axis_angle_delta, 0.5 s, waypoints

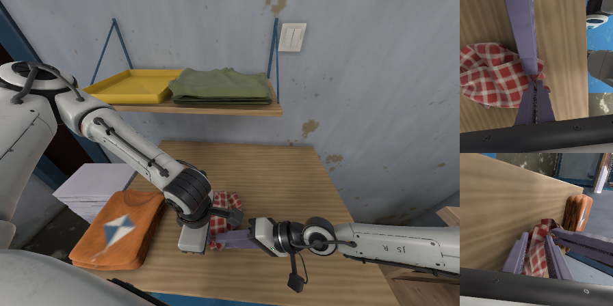R 314 106 888, -12 81 -57, -15 56 82, 33. L 296 156 908, 8 2 -100, -96 -26 -9, 3. Base. Head 20 40. Camera 150 29 1383, 72 26 -64, 34 -94 0

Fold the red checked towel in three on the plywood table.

right position: -0.1 0.1 0.3; rotation: -0.75 0.15 -0.65 0.1; gripper: 2.5
left position: 0.0 0.0 0.0; rotation: -0.25 0.96 -0.15 0.1; gripper: 0.0
base: 0.0 0.0 0.0
head: 0.1 -0.2
